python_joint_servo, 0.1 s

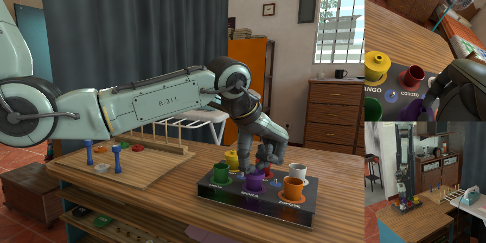R joints 12 12 91 11 -68 -17, 655 -60 89, -1 2 -100, 100 8 0, 4, tips 21 38 129, 25 68 131, 8 54 76, -14 51 68. Torso joints 710. Base. Camera 251 -484 349, 42 87 -23, 90 -44 -1
arm.servo_j([0.202, 0.215, 1.591, 0.196, -1.194, -0.289])
arm.gripper.move(0.004)
arm.move_thumb(0.021, 0.038, 0.129)
arm.move_index(0.025, 0.068, 0.131)
arm.move_middle(0.008, 0.054, 0.076)
arm.move_ring(-0.014, 0.051, 0.068)
torso.move(0.710)
base.move(0.000, 0.000, 0.000)

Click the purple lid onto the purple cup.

arm.servo_j([0.202, 0.215, 1.596, 0.196, -1.197, -0.288])
arm.gripper.move(0.006)
arm.move_thumb(0.021, 0.036, 0.129)
arm.move_index(0.024, 0.070, 0.131)
